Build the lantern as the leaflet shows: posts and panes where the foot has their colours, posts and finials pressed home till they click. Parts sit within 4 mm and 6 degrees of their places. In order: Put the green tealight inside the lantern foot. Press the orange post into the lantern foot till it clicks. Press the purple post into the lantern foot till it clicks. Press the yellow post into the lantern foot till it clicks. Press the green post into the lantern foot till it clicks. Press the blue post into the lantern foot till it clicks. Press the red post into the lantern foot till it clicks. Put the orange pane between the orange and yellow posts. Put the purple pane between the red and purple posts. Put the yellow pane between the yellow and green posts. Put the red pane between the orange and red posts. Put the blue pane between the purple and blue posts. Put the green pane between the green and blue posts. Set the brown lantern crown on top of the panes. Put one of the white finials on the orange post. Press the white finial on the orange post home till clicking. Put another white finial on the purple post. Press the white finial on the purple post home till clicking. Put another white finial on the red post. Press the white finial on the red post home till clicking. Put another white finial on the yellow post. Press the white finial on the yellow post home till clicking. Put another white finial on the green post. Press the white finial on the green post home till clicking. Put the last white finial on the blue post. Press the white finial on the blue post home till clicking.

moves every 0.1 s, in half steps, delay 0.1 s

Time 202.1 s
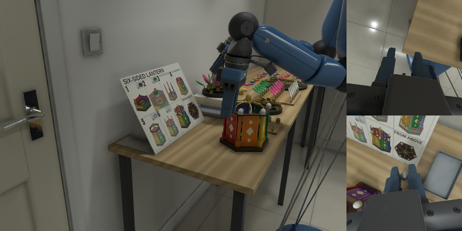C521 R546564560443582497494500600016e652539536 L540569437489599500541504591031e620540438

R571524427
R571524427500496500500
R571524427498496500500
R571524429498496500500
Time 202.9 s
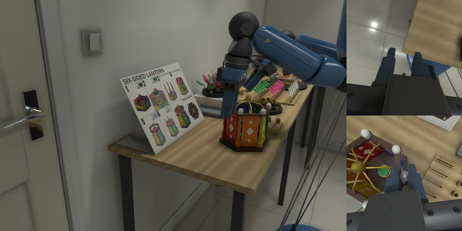C521 R578576527443582493488500599016e692538531 L540568437489599500541504591031e620540438

R510516488
R501506496500498498500
R500500500
R500498500500500500500
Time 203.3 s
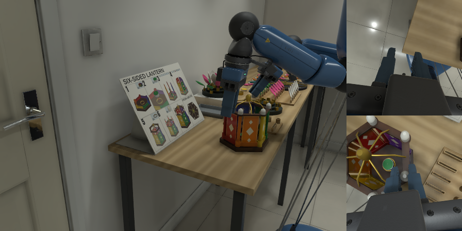C521 R580579525443582493487500599016e694537532 L540568437489599500541504591031e620540438

hold
hold
R502508500
R502518500
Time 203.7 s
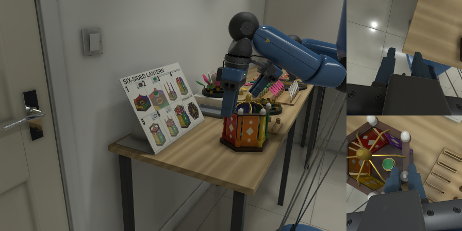C521 R580578525443582493487500599016e694537532 L540568437489599500541504591031e620540438

R502520500
R500516500
R500514500
R500514500
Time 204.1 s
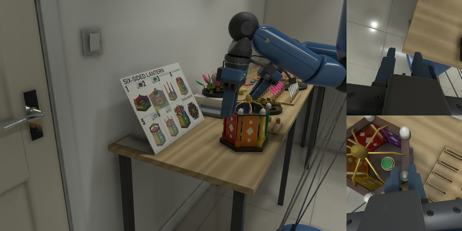C521 R581582524443582493487500599016e694537532 L540568437489599500541504591031e620540438

hold
hold
R502504500500500500500
R502504500500500500511
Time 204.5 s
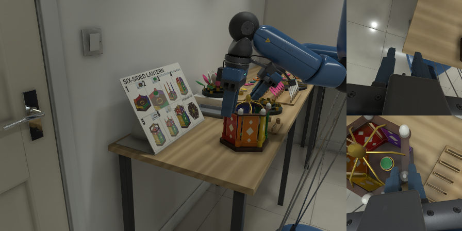C521 R581584524443582493487500599016e694537532 L540568437489599500541504591031e620540438

hold
hold
hold
hold
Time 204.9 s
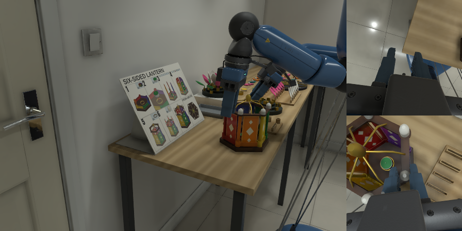C521 R581584524443582493487500599027e695537532 L540569437489599500541504591031e620540438

hold
R500496500
R500484500
R500472500500500498500
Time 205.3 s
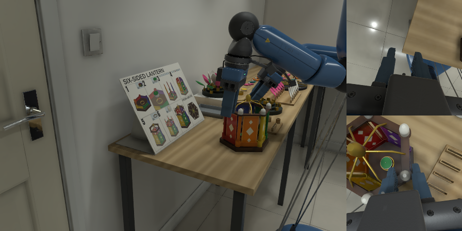C521 R581584524443582493487500599027e694537532 L540568437489599500541504591031e620540438

R506480501502500487500
R513494502503500475500
R508500500504500469500
R502500500505500466500
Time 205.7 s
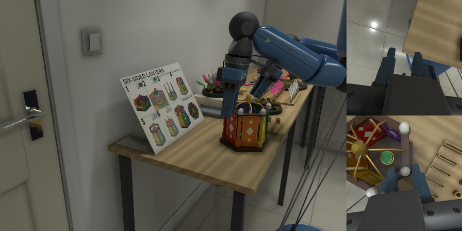C521 R583580525453588494487500599027e691538532 L540568437489599500541504591031e620540438

R500500500505500466500
R500500500504500467500
R500500500504500469500
R500498500504500469500
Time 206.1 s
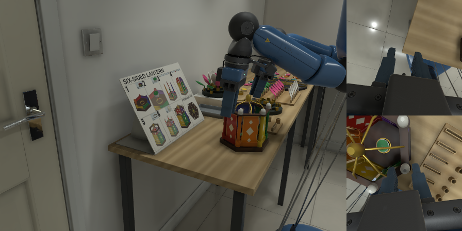C521 R583580525476597497487500599027e676540531 L540568437489599500541504591031e620540438

R500498500504500467500
R500500500504500469500
R500500500502500481500
hold
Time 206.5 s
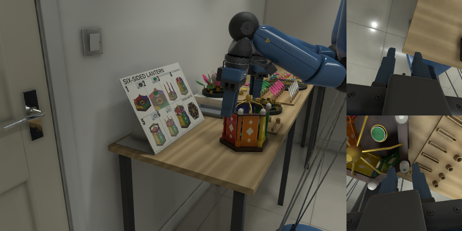C521 R582580525499600500487500599027e662540530 L540568437489599500541504591031e620540438

hold
R502498500500500500473 L502498500
hold
hold
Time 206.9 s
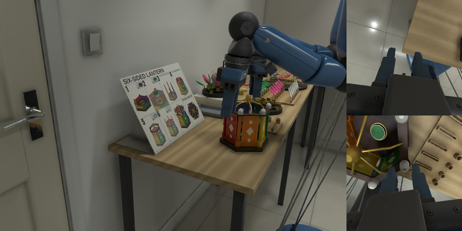C521 R583580525500600500487500599027e660540530 L540568437489599500541504591031e620540438

hold
hold
R500500500
R500502500
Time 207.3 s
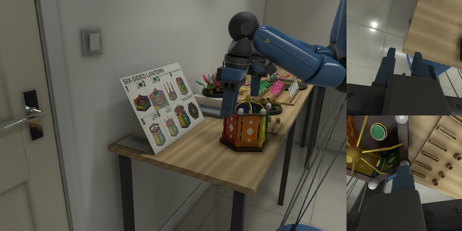C521 R582580525500600500487500599000e660540530 L540568436489599500541504591031e620540438

R500510500
R500518500
R500522500
R502528500
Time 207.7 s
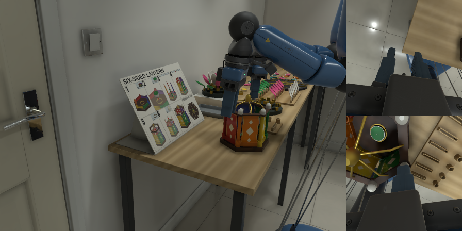C521 R582582524500600500487500599000e660540530 L540568436489599500541504591031e620540438

R502530502
R504532501
R502532502
hold
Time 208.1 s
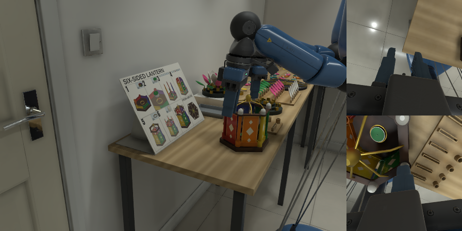C521 R582582524499600500487500599000e660540530 L541568436489599500541504591031e620540438

hold
hold
R504518501
R505502503
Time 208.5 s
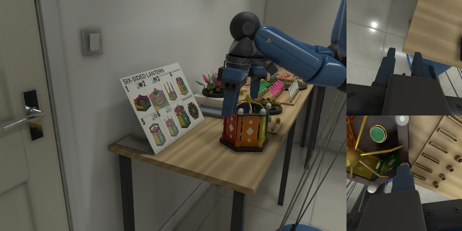C521 R582582524499600500487500599000e660540530 L541568436489599500541504591031e620540438

R505486505500502498500
R511472512500506500500
R531472531500514500500
R551484551500522500540
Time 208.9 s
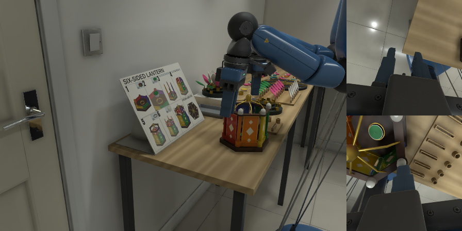C521 R585578528500600500493500600000e663540531 L540569437489599500541504591031e620541438

R562496565500526500540
R566502573500528500540
R566504575500528500540
R560504567500526500540
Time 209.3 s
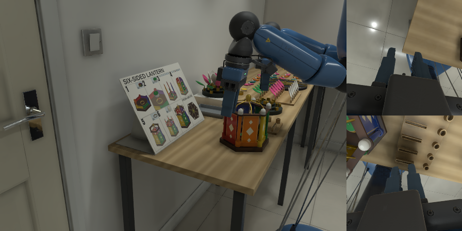C521 R598578541500600499511501599022e672541530 L540568436489599500541504591031e620540438

R545504550502520500540
R529502533502514500526
R513500516
hold
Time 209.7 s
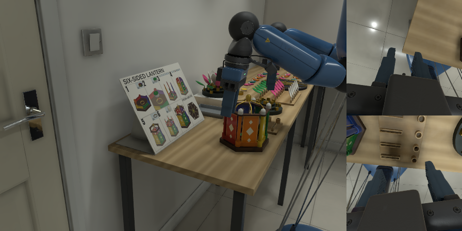C521 R606578551499600499524501597070e680540527 L540568436489599500541504591031e620540438

R500500500
hold
hold
R500500500
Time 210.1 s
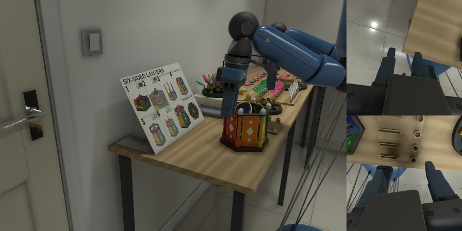C521 R607578551500600500524500597070e680540527 L540568437489599500541504591031e620540438

hold
hold
hold
hold
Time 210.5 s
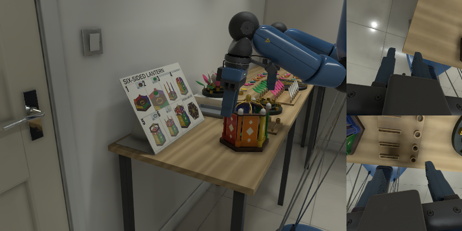C521 R607578551500600500524500597070e680540527 L540568436489599500541504591031e620540438

hold
hold
hold
hold
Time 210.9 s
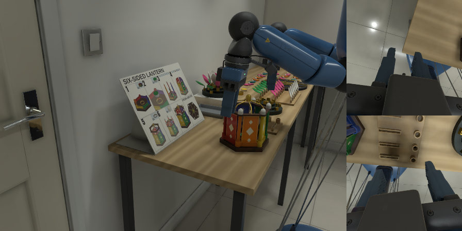C521 R607578551500600500524500597070e680540527 L540568437489599500541504591031e620540438

done
